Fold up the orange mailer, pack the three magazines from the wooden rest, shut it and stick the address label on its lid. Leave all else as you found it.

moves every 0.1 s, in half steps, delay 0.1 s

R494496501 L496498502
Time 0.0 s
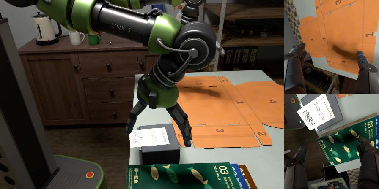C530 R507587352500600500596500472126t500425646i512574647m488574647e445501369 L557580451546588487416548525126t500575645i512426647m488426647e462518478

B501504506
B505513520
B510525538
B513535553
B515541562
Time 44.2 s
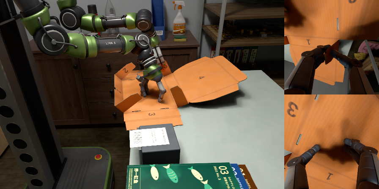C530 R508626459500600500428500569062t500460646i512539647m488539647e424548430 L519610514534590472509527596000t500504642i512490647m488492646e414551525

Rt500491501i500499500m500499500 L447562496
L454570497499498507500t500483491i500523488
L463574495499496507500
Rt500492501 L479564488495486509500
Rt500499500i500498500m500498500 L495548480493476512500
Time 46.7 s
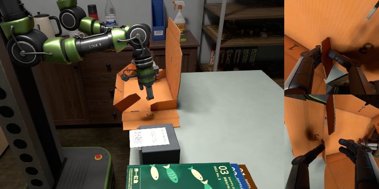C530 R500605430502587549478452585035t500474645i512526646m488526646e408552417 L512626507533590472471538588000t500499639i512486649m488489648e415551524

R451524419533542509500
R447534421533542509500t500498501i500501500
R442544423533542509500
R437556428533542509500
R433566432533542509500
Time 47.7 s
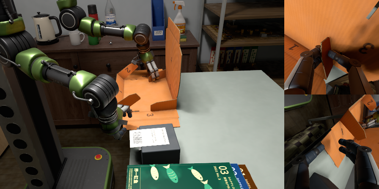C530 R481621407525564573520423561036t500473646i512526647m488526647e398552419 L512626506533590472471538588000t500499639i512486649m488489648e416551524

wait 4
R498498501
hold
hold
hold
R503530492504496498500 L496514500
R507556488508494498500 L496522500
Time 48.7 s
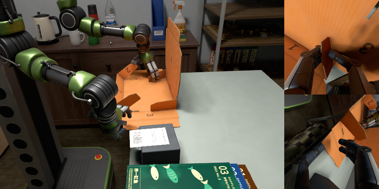C530 R481622407525564573520423561036t500473646i512526647m488526647e398552419 L512626506533590472471538588000t500498639i512486649m488489648e416551524

R509554500508494498500 L496524500
R508532521 Lt500487494i500527487
R504508547
R501490559
R500466551
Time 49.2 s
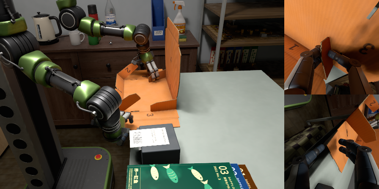C530 R482628411523561576518421558036t500473646i512526647m488526647e400552417 L512626506534590471471539588000t500498639i512486649m488488648e416551524

R504446536
R521446536500498500500
R541460549500496500500
R557478564498494501500m500500499
R564486571494494501500t500502499
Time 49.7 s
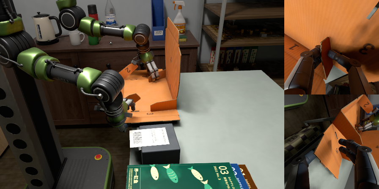C530 R486620420522562575517421559039t500470646i512526647m488526647e398552418 L512626506534590471471539588000t500498639i512486649m488488648e416551524

R567486572486496504500t500504499
R569480572480496505500t500506499
R563472572470498507500t500507499
R555470569464500508500t500505499i500498500m500498500
R538474553470500507500t500509498i500494499m500495499
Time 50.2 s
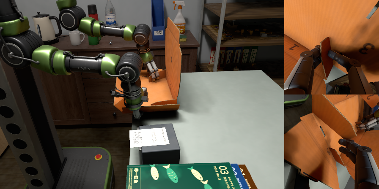C530 R498617433517573566519432571040t500468646i512526647m488526646e407552416 L512626506534590471471539588000t500498639i512486649m488488648e416551524

R522482527t500514496i500491498m500492498
R508482485498504501500t500513496i500493498
R499474445508508498500t500510497m500496499
R489462424512516497500t500503499i500502500m500501500
R479452417510524498500t500496502i500507502m500506502
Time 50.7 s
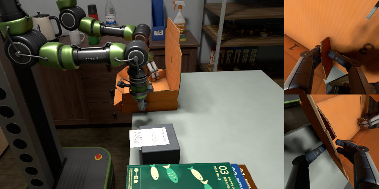C530 R500612430519576562522435573023t500478643i512518645m488519644e408552416 L512626506534590471471539587000t500498639i512486649m488488648e416551524

R471450423508534498500t500490502i500513502m500512502 L496522500
R465456430506542504500t500492502i500509502m500508502
R464468437508550507500t500488501i500510501m500510501
R464480446509554514500t500494501i500504500m500504500
R465494453512556516500t500493500i500508500m500508500
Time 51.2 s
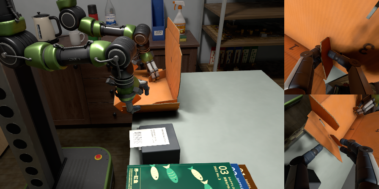C530 R494604416535573558543432560049t500465646i512531647m488531647e400552417 L512626506534590471471539587000t500498639i512486649m488488648e416551524

R464502457514558520500t500498500i500504500m500504500
R463506460516560521500t500495500i500507500m500507500
R464508462517562523500t500497500i500504500m500504500
R466512465517560523500t500494500i500507500m500507500
R468518473519558522500t500497500i500504500m500504500
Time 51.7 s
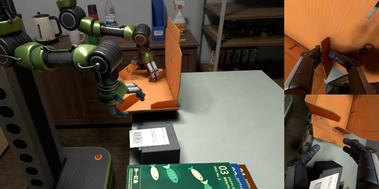C530 R487604408547573549571435528061t500460646i512539647m488538647e395552420 L512626506534590471471539587000t500498639i512486649m488488648e416551524

R468528484519556522500t500494500i500506500m500507500
R471538496519554522500t500497500m500504500
R473548508520550524500t500494500i500506500m500506500
R474556515520548524500
R474558521521546521500t500494500i500506500m500506500
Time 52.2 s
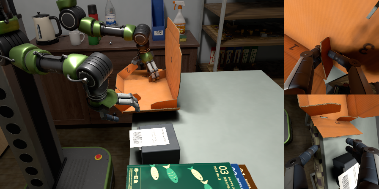C530 R481612406552575541584446491076t500453646i512546647m488546647e391552422 L512626506534590471471539587000t500498639i512486649m488488648e416551524

R476558520520544519500
R483542517514532516500
R491524509
hold
hold
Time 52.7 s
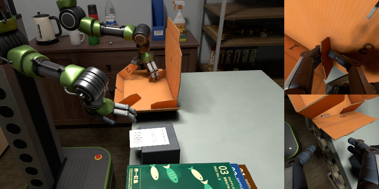C530 R478619409553576537584456470083t500449646i512550647m488550647e389552423 L512626506534590471471539587000t500498639i512486649m488488648e416551524

hold
hold
hold
R503500501
R504500500
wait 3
R507508514504492505500m500501500 L496526500
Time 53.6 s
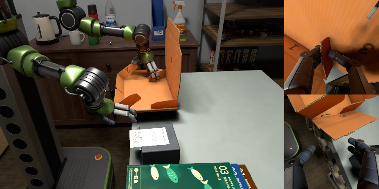C530 R478620409553576537585456469084t500449646i512550647m488550647e390552423 L512626506534590471471539587000t500498639i512486649m488488648e416551524

R513514527510484511500t500499500i500501500 L496528500
R516520539514476516500 L496530500
R515522542514474516500
R505508540503484501500
R495492536491494485500
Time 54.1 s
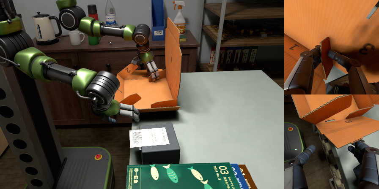C530 R480622415543577548591464477085t500448646i512551647m488550647e396552419 L512626506534589471471539587000t500498639i512486649m488488648e416551524

R483476539479500470500
R478470543475502465500
R479470550473506466500
R481472553476512467500i500501499
R485478558477520471500
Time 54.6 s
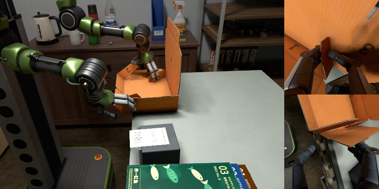C530 R477618424559573535581443483085t500448646i512551647m488551647e377549423 L512626506534589471471540587000t500498639i512486649m488488648e416551524

R489480561481524478500
R508480554489512494500
R528480545495494513500
R548480537499478522500i500499500
R556486535501470526500
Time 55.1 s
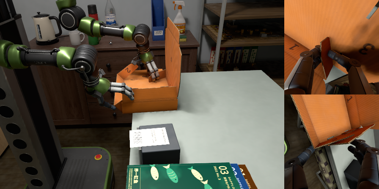C530 R478614433562574526578440485086t500447646i512551646m488551647e373548417 L512626506534589471471539587000t500498639i512486649m488488648e416551524

R550492532500464524500
R540500530499460522500
R529508528496458524500t500502500
R523516529490458525500t500503500i500499501
R517522527482462524500t500504500
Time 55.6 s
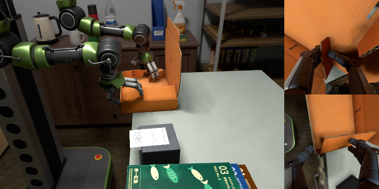C530 R484613439542583537588453507089t500445645i512552646m488551647e391552417 L512626506534589471471539587000t500498639i512486649m488488648e416551524

R513526523478464519500t500502500i500501501m500503500
R507524514481472511500i500501501
R500518504485478505500t500500501i500503501m500505500
R496516497491482500500t500500501i500504501m500503500
R495514494492482497500t500499500i500504500m500503500
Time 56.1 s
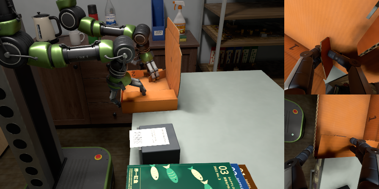C530 R485616442530589534588461527094t500444645i512555647m488556646e399552417 L512626506534589471471539587000t500498639i512486649m488488648e416551524

R499514487488472493500t500498500
R505514482481460487500t500497500i500502500m500501501
R511514477475448485500
R515514475473444484500t500501500i500496500m500496501
R519510480474446486500
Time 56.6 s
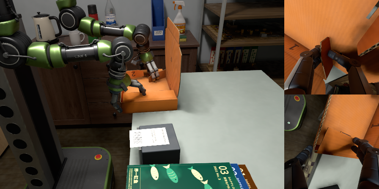C530 R486618438530590531573457553101t500442646i512561647m488559647e398552416 L512626506534589471471539587000t500498639i512486649m488488648e416551524

R521508484474452488500t500505500i500495500m500495500
R521504488476458487500i500494500m500495500
R523502492477460489500t500505500i500494500m500495500
R521500492477462489500i500494500m500494500
R522498494478462490500t500505500i500493501m500494501
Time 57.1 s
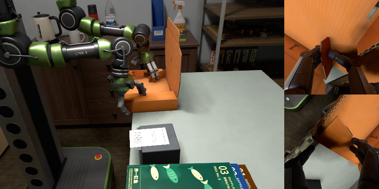C530 R489618436531591526551461576091t500447646i512557646m488554646e398552416 L512626506534589471471540587000t500498639i512486649m488488648e416551524

R519498498479466492500i500493501m500494500
R520498500480468494500t500505500i500493501m500494500
R518500500482470495500t500504500i500498501m500495500
R516500501482472495500i500497501m500498500
R516500501482472495500t500504500i500495501m500497501
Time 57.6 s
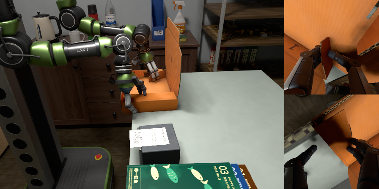C530 R493617436531593521528470591079t500454646i512554647m488546646e399552416 L512626506534589471471540587000t500498639i512486649m488488648e416551524

R515500504483474497500t500507499i500492500m500495500
R515500504483474497500t500507500i500492500m500494500
R513502505486474498500
R513502505486476498500t500502500m500498500
R511504506486478498500
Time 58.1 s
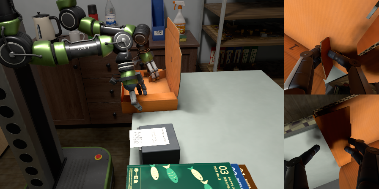C530 R496616437531594517510478597066t500461645i512549646m488541647e400552417 L512626506534589471471540587000t500498639i512486649m488488648e416551524

R510504507488480497500t500506499i500491500m500494499
R508504507488480499500t500507499i500491500m500493499
R508504507488480499500t500508499i500490500m500492499
R506506508489480501500t500508499i500489500m500493500
R503512507487482501500t500508499i500489500m500492500
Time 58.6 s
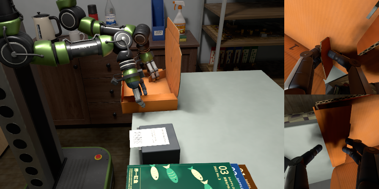C530 R497616439530594515496486599050t500469644i512541646m488533646e400552417 L512626506534589471471540587000t500498639i512486649m488488648e416551524

R501518506489488505500t500509499i500489499m500492499
R497528504489494510500t500509499i500488499m500491499
R494534501489498514500t500509499i500488499m500492499
R494540496492500515500t500510498i500486498m500493499
R495538494492500515500t500511497i500486498m500493499
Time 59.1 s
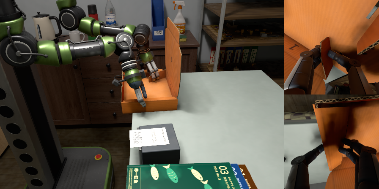C530 R497619440526596510492492599036t500475644i512533647m488524645e404552418 L512626506534589471471539587000t500498639i512486649m488488648e416551524

R495534494491500519500t500513497i500487498m500493499
R496526495489500523500t500514497m500492499
R495520498489502527500t500514496m500491498
R494516501489502527500t500515496i500494499m500490498
R492514502490502522500t500515496i500494499m500489498
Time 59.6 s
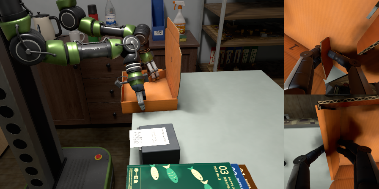C530 R496623439513599503493498600022t500480643i512522645m488518644e411552421 L512626506534589471471539587000t500498639i512486649m488488648e416551524

Rt500516495
R494512501t500516494i500496499m500490497
R496514500t500516494
Rt500516494i500497499m500490497
R497512499t500517493i500496499m500490496
Rm500489496
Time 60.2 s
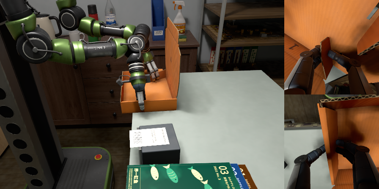C530 R496623438508600500494500600017t500483642i512519644m488516644e413551422 L512626506534589471471539587000t500498639i512486649m488488648e416551524

Rt500518493i500495499m500488496
Rt500518492m500487495
Rt500519492i500494498m500486495
Ri500493498
hold
R496512500504500503500
R496510500508500503500
R496510497512500503500 L496528500
R496508497515500504500
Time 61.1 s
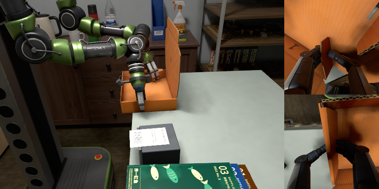C530 R496623438508600504494497600016t500484642i512518645m488516644e412552422 L512626506534589471471539587000t500498639i512486649m488488648e416551524

R496508495518500505500
R496508495520500504500m500484494
R496508495517500503500
R496508495515500504500
R496506497511500504500
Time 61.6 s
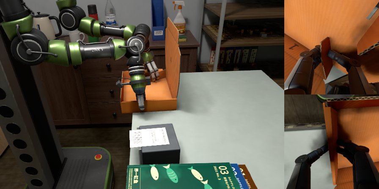C530 R496623437507599515493485599015t500486641i512519645m488518645e410552420 L512626506534589471471539587000t500498639i512486649m488488648e416551524

R496506497t500515494i500492497m500482493
R496506497
R496506495
hold
Rt500517493i500488496m500478491
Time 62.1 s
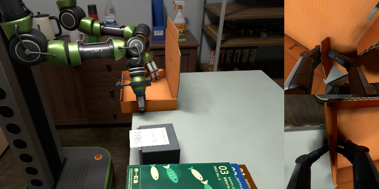C530 R496623437507598518493482598014t500487641i512519645m488518645e410552420 L512626507534589471471539587000t500498639i512486649m488488648e416551524

R496506497
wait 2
R496506497505500502500
R496506497512500503500
R496504495517500503500
R496504495521502503500t500516494m500477490
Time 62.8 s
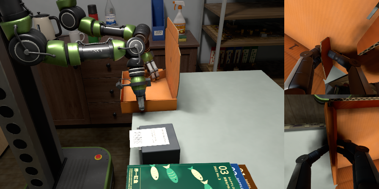C530 R496623437507598520493480598014t500487641i512519645m488518646e409552419 L512626506534589471472539587000t500498639i512486649m488488648e416551524

R497504495521502503500
R497502495523500502500
R497502495519500502500
R497502495517500503500t500514494m500476488
R499502494
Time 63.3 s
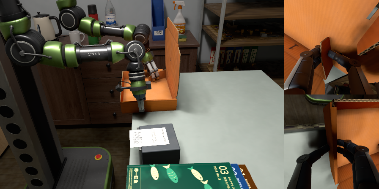C530 R496623436506594535493466594013t500488642i512519645m488518646e408552418 L512626506534589471472539587000t500498639i512486649m488488648e416551524

R499502494
R498502492
hold
L497528499504500505500
hold
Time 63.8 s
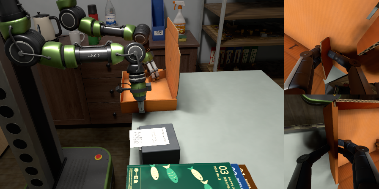C530 R496623436505592538493463592013t500489641i512519646m488518646e408552418 L512626507534589471472540587000t500498639i512486649m488488648e416551524

hold
hold
R491502504485504501500t500507498i500493498m500487495
R486500513470504501500t500499500i500499500m500499500 L496528500
R484504518456504501500t500499500i500502500m500501500
R489508519453504502500t500498500i500503500m500503500
